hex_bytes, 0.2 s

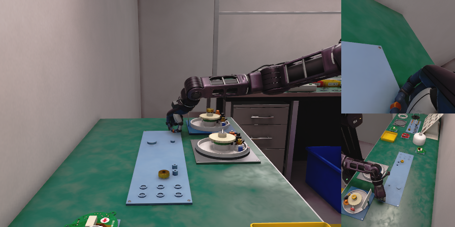R 11 324 1002, 0 100 0, -59 0 81, 2, tips 15 27 90, 16 47 92, 6 37 54, -8 35 48, -18 34 43. Base. Camera 332, 0 24 97, 100 1 0

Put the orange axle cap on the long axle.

7FF7FD760800800800FFF80080080080080080080080D7EC8008008007FC80C7F6800800800
